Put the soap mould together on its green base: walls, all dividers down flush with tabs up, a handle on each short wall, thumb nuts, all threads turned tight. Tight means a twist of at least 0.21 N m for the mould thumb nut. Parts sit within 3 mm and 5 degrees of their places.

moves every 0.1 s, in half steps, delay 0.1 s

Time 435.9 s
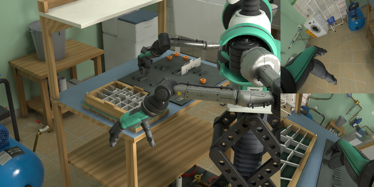C527 R497722735493600503437493577005t515532625i515562626m507543574r490541566l479539560e600687734 L485686535499600500598501478096t515512623i521394624m504394625r487393622l472396602e589633502

R574496582499498496500e582440534
R575500580499498496500e579440525
R574502579500498497500
R575506580500498497500
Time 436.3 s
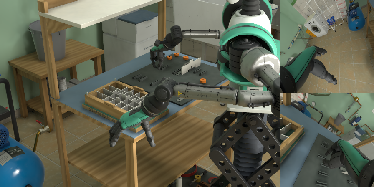C527 R513721752495600502435495576005t515532625i515562626m507543574r490540566l479539560e617675741 L485686535499600500598501478096t515512623i521394624m504394625r487393622l472396602e589633502

R574506582500498497500
R574510582500498497500
R574512582501498496500
R575514583
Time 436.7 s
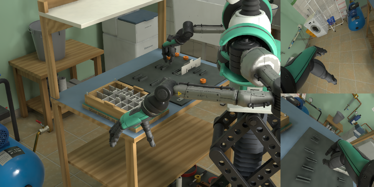C527 R528723769496600501434497575005t515532625i515562626m507543574r490541566l479539560e631671738 L485686535499600500598501478096t515512623i521394624m504394625r487393622l472396602e589633502

R574516582499500496500e535486484
R574518582499498496500e528482491
R572518580e523482494
R572518578500498497500
